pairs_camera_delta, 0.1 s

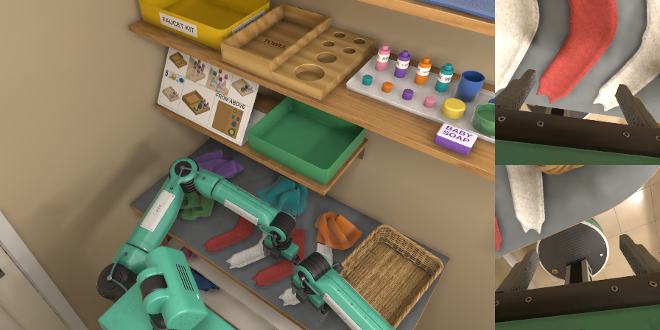R 187 429 1279, 3 70 71, 62 54 -56, 109. L 116 340 1455, 3 70 71, 79 42 -45, 109. Base. Camera 1362, -4 -70 -71

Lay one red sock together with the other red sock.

R: position x=-13 y=-6 z=+19 rotation rx=+0.0 ry=+0.4 rz=+0.6 grip=-12 | L: position x=+9 y=-11 z=+16 rotation rx=-0.1 ry=-2.1 rz=-2.0 grip=-12 | base forward=+0 left=+0 turn_left=+0.0
